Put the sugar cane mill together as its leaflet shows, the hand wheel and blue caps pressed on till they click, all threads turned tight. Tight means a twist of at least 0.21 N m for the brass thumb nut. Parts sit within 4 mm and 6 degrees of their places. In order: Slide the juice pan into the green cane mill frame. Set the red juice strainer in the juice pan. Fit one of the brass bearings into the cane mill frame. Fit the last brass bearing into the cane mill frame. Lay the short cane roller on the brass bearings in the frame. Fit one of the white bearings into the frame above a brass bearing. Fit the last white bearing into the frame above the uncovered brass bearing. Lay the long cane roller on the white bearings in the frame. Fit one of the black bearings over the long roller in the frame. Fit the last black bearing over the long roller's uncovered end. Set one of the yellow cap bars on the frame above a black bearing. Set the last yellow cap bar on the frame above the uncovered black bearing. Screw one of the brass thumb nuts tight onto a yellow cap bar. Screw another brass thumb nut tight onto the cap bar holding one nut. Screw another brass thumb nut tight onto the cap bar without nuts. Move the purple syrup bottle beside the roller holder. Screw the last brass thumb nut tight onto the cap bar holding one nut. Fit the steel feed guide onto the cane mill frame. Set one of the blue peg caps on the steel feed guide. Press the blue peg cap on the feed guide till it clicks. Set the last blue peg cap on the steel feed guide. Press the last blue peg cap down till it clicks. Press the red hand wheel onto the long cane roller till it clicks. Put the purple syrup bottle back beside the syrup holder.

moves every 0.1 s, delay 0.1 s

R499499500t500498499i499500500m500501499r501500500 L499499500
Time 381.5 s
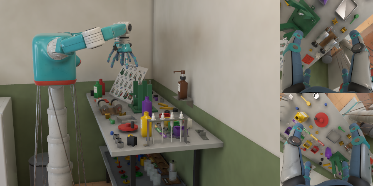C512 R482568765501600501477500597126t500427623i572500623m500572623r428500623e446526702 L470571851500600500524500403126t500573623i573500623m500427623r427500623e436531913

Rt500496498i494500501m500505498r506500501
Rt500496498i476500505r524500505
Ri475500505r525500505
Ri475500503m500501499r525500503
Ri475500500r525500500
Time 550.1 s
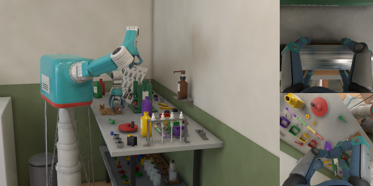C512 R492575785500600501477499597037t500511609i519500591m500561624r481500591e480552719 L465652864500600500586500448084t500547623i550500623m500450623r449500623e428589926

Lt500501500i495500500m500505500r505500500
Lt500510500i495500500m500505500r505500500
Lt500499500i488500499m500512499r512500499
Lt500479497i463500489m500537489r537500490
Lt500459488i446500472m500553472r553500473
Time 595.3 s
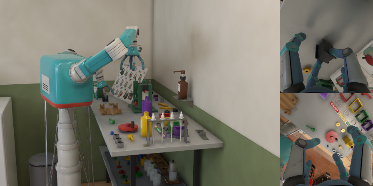C512 R493575785500600500522500403046t500472623i566500623m500531624r434500623e473541718 L436651938525597506477500597024t500518622i566500623m500480629r434500623e363575969

L500484500e500488499
L499479500e498485499
L499481500e497491499
L499486500
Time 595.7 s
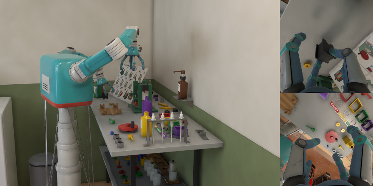C512 R492575785500600500522500403046t500472623i566500623m500531624r434500623e473541718 L436643938525597506477500597024t500517622i566500623m500480629r434500623e362571969

L500492500
hold
hold
hold
L506494496
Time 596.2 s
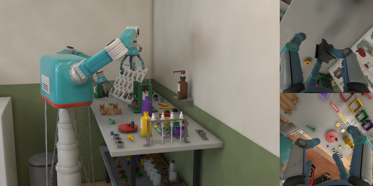C512 R492575785500600500522500403046t500472623i566500623m500531624r434500623e473541718 L436642938525597506477500597024t500517622i566500623m500480629r434500623e362570969

L514487492499500500500
L525477486
L534470480498501500500
L539466477498501499500
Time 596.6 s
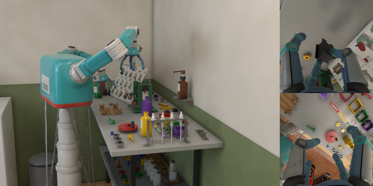C512 R492575785500600500522500403046t500472623i566500623m500531624r434500623e473541718 L444635934525597505477501597024t500517622i566500623m500480629r434500623e372569968

L541464476498501499500e541490489
L542464475497501500500e543488485
L542463475497501500500e542487482
L542463476498501499500
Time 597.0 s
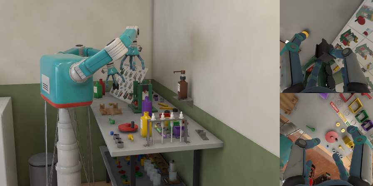C512 R492575785500600500522500403046t500472623i566500623m500531624r434500623e473541718 L462620923525597500478506597024t500517622i566500623m500480629r434500623e391564962

L542463476498501498500
L542464475498501499500
L542463476498501499500
L543463475498501499500
